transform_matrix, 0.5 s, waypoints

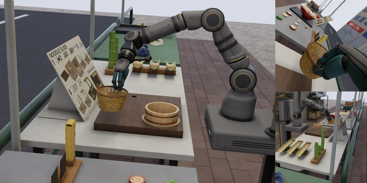R 535 131 159, 5 24 -97, 33 91 24, 0, tips 13 31 104, 18 42 104, 4 43 103. Base. Camera 388 1399 582, 6 -95 -32, -99 -8 6
matrix: -0.943 0.328 0.052 0.535 0.331 0.913 0.238 0.131 0.030 0.242 -0.970 0.159; gripper: 0.000; thumb: 0.013 0.031 0.104; index: 0.018 0.042 0.104; middle: 0.004 0.043 0.103
base: 0.000 0.000 0.000

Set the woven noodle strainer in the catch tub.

matrix: -0.995 -0.064 -0.073 0.438 -0.080 0.970 0.231 0.080 0.056 0.236 -0.970 0.176; thumb: 0.014 0.048 0.098; index: 0.017 0.033 0.100; middle: 0.004 0.038 0.099
